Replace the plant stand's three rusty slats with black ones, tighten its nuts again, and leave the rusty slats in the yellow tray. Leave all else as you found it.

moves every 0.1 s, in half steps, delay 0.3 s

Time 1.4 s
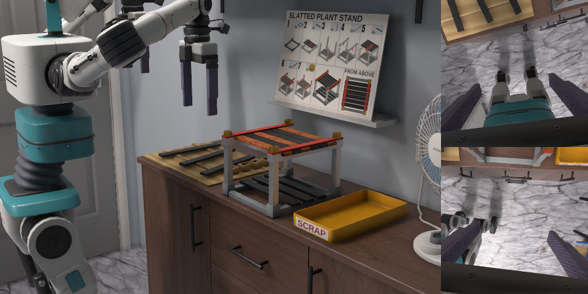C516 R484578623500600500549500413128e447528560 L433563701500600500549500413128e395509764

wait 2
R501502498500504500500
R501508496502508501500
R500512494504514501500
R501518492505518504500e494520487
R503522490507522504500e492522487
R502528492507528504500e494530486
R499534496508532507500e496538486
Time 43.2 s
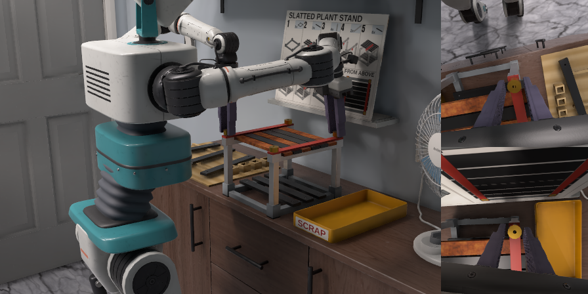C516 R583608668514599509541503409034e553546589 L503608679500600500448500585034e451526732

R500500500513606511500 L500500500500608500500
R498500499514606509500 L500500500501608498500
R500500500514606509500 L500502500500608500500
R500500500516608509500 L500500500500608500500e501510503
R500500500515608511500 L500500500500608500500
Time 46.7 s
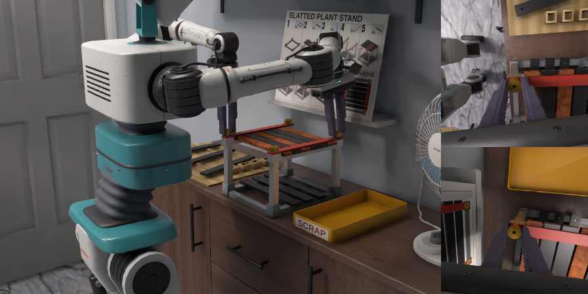C516 R583607667513599510417516447026e553546590 L503608679501600500576500565025e452532734

R500502500484394491500 L500500500500392500500
R500502500484394491500 L500500500499392502500
R500502500487392489500 L500500500499392502500e499476491
R500502500487400489500 L500500500500400500500
R500498500491438495500 L500494500500438500500
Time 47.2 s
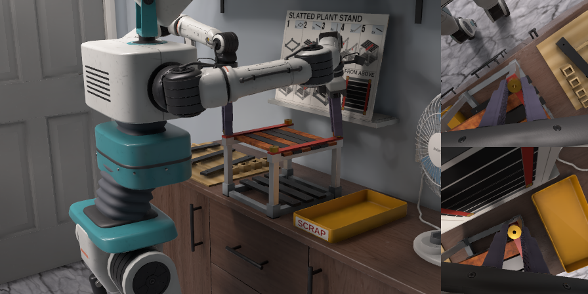C516 R584607668513599509504509400025e553546590 L503608679501600500483500599025e451527732

R500494500 L500490500500478500500
hold
R500494500501500498500
R500498500
hold
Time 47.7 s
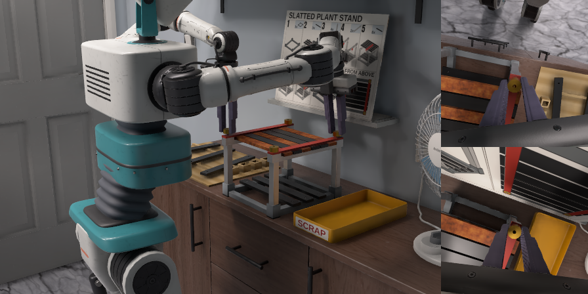C516 R583607668513599509573497432025e553546590 L503607679500600500418500557024e450523731

R500498500 L500498500
R500490500 L500496500500506500500
R499480496 L500492500500514500500
R499476477499502502500 L499486502500532500500
R499478451499504504500 L499478504500550500500
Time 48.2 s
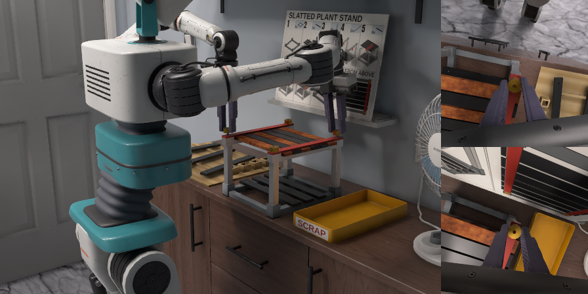C516 R584606668514599509573496432025e553545589 L503607679500600500418500558024e450523730

R499488424499506504500 L494480511500562500500
R497496405496506505500 L489486522500570500500
R495500398496506507500e509496406 L485494535500578500500e468516521
R496500396496506507500 L482498545500584500500
R496500396496506505500 L478500550502590501500
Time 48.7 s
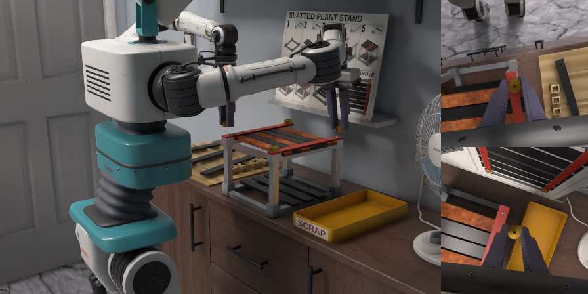C516 R583601655512599508571497430025e555543580 L502603681500600500450500586024e449524732

R496500396496506505500 L475502551502594501500
R496500394496506507500 L477508552500598500500
R498500394496506507500 L477516552500600500500e454528519
R497500396496508507500 L480528544502602501500e461528517
R496500396496508507500 L485540535502602501500e472532514
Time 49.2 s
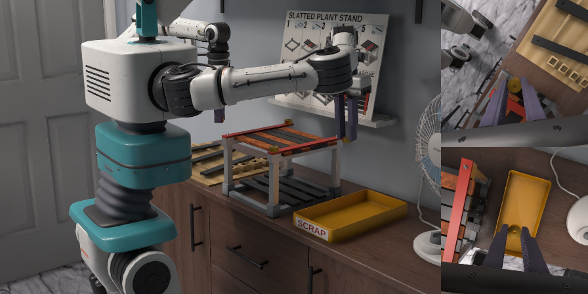C516 R582601626508600505567499426025e556544554 L496602693500600500531500595024e438531739

R497506396496506505500 L490550526500600500500e482534511
R497516398496506505500 L492554518500600500500e487530508
R496536408496506505500 L494556511503596499500e496528505
R497558424496506505500 L498558506501592498500e501524503
R500580448497506503500 L499560502500588500500
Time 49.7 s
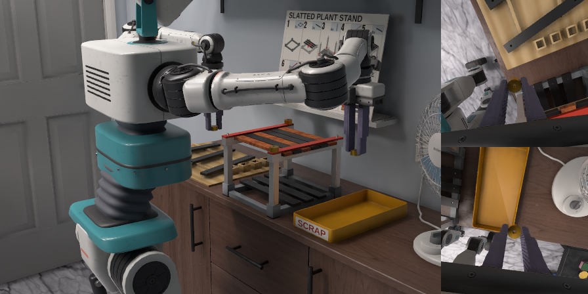C516 R582602597503600502562500422025e549546531 L491613704500600499596500529024e428540743

R500594473498506499500 L500558500500584500500
R499602489 L500558500500578500500
R501602498500504500500 L500558500500568500500
R500602500 L500558500500558500500
R500598500e506518508 L502558501501546498500
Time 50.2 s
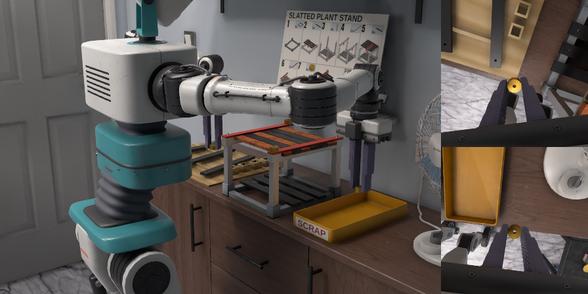C516 R582622581500600499558500418025e542553518 L491629705500600500585500447024e428547745

R500586500e507514511 L500554500501526498500
R500570500 L500548500
R500550500 L500540500
R500532500 L501534498e511508497
R500522500 L500530500
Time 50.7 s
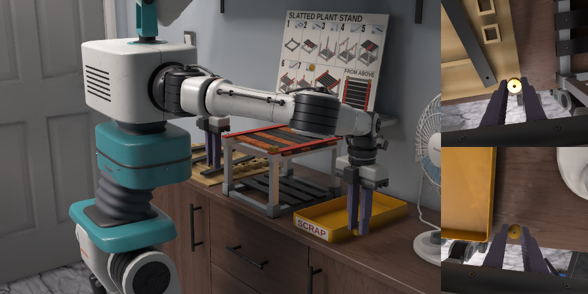C516 R581649581500600499557500418025e544559520 L491645705500600500556500417024e431554745

R502516501 L500526500
R500510500 L500522500
R500504500500500500518 L500518500500500500517
hold
hold
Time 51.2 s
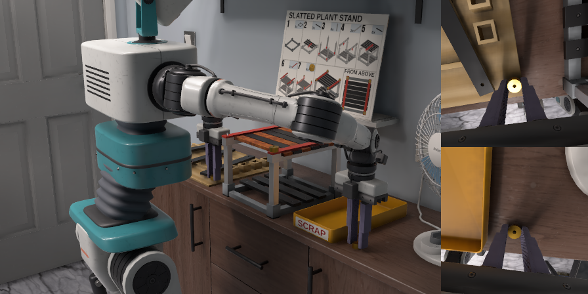C516 R581656581500600500557500418025e545561522 L491654705500600500557500418024e433558744

hold
hold
hold
hold
R500492500 L500490500
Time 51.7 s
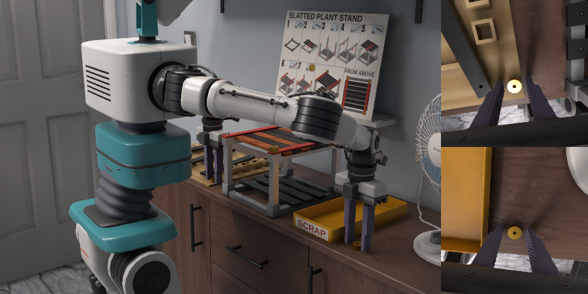C516 R581657581500600500557500418043e545562522 L491656705500600500557500418041e434559744

R500482500 L500476500
R500466500 L500454500
R500450500 L498434499
R500432500 L499416502
R498420499 L500404500
R500414500 L500398500e485454500
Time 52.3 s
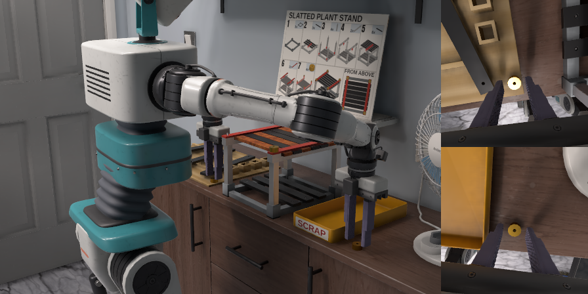C516 R581652581500600500557500418043e544561521 L491650704501600500557500418041e432556744

R500414500 L500398500e489452496
R500414500500510500500 L502400501
R499412502500522500500e498476499 L506402500499502502500
R499412504500540500500 L522404503
R496414507499556502500 L542412505
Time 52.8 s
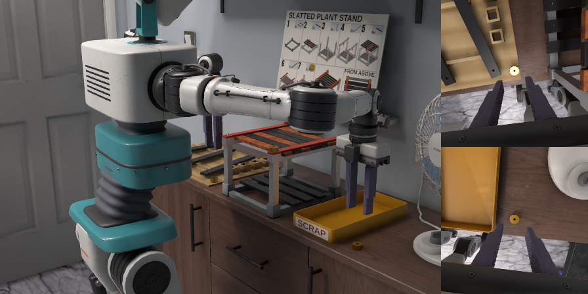C516 R581631581500600500556500417043e542556518 L491624705501600500557499418041e427545744

R487420515499568502500 L567434509503500497500
R476426528499576502500 L587456511504502493500
R461440542500584500500 L597478512505502491500
R451456554500590500500e516472530 L603494514507502492500
R445476560499596502500 L605504515507500492500e571494468
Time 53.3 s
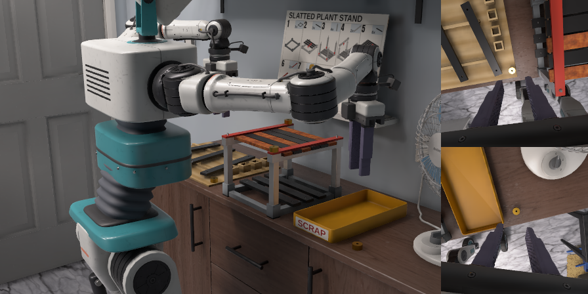C516 R581609582500600500524500403043e542550519 L498601706501600500556499417041e433535742

R444492564499600502500 L605508515505500491500e570496466
R441502565500602500500 L605508513505502491500
R439506565500604500500 L603508514505502491500
R439506565502604501500 L593506513505500491500
R441506565502604501500 L576508512506500494500
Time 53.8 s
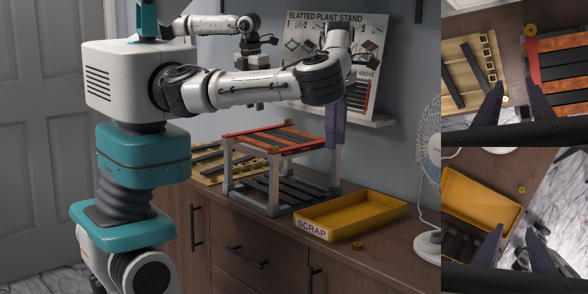C516 R567596598500600499436500424043e547543527 L528596709508600505555500416041e453533734

R441506565502602501500 L554506509
R441506565502598501500e512470561 L534504507504500495500
R441504565500592500500e511470564 L516502503
R443504561500588500500e508476566 L504502501501500498500
R451504554502582501500e504478554
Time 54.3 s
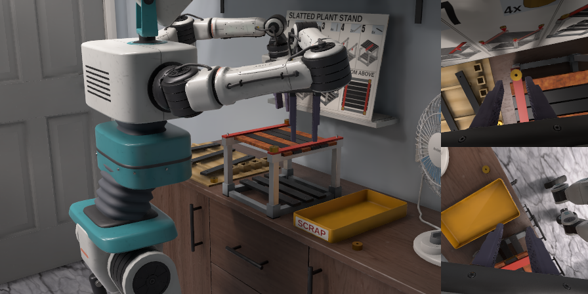C516 R550598616500600499401500511043e552539541 L550598712512599508554501416041e469536723

R463504543502574501500
R474502528502564501500
R484502516500554500500
R493500508500532500500
hold
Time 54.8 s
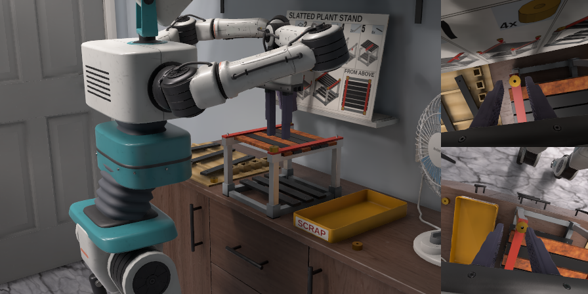C516 R537599630500600500434500575043e554532558 L552598713514599509554500416041e470536722

hold
R502512501 L500510500
R502524501 L499522502
R502534501 L499534502
R502536501 L500538500
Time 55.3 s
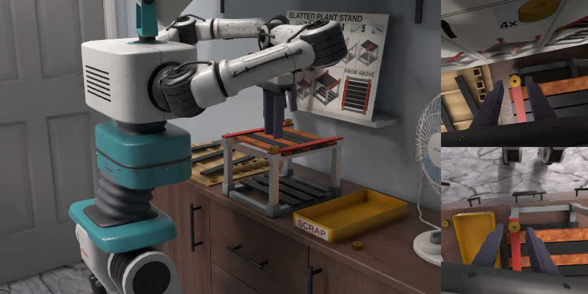C516 R534599633500600500461500592043e554530561 L552598713514599509554500416041e470536723

R502532501 L500532500
R500526500 L502524501
R500514500 L500514500
hold
hold
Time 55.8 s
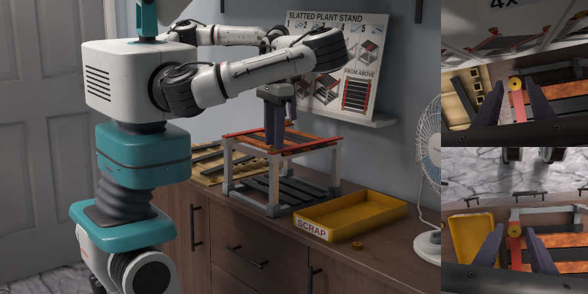C516 R534607633500600499461500592043e555534562 L552606713514599509554500416041e470540724

R500500500502500501460 L501500498500500500460
R500500500502500501460
R500500500500500500460
R499500502500500500472
R500500500500492500500 L500500500498494499500
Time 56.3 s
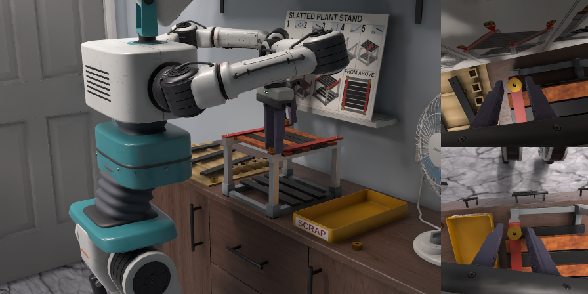C516 R534609633500600500461500592043e555535561 L552608713514599509554500416041e470541724

R502500501500454500500 L500498500493456496500
R500500500500412500500e501506503 L500498500488414492500
R500498500500394500500 L502498501486394491500
R502498501500392500500 L503500499485392489500e499490497
R502498501500392500500 L503500499483392486500
